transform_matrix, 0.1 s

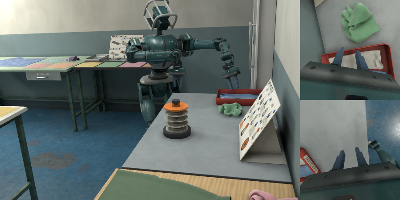R 500 -27 131, -1 0 -100, -50 -86 0, 33. L 701 282 126, 48 3 -88, -75 -49 -43, 36. Base. Camera 2468 -714 712, -92 23 -31, 26 96 -6
right matrix: 0.864 -0.504 -0.006 0.500 -0.504 -0.864 0.002 -0.027 -0.007 0.001 -1.000 0.131; gripper: 0.033
left matrix: 0.448 -0.753 0.482 0.701 -0.868 -0.495 0.034 0.282 0.213 -0.433 -0.876 0.126; gripper: 0.036
base: 0.000 0.000 0.000

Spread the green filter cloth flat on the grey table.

right matrix: 0.864 -0.504 -0.006 0.499 -0.504 -0.864 0.002 -0.027 -0.007 0.001 -1.000 0.131
left matrix: 0.308 -0.805 0.508 0.715 -0.933 -0.359 -0.004 0.265 0.185 -0.473 -0.861 0.121
